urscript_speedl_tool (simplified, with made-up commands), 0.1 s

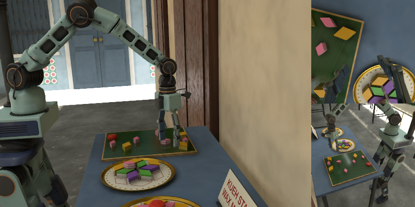R 29 438 1220, -1 100 -1, 56 0 -83, 82. Base. Camera 524, -1 24 97, 100 5 0

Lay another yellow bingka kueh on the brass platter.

speedl(in_tool([0.181, -0.080, 0.005, 0.00, 0.07, 0.22]), a=5)
rq_move(104)
set_base([0.000, 0.000, 0.00])
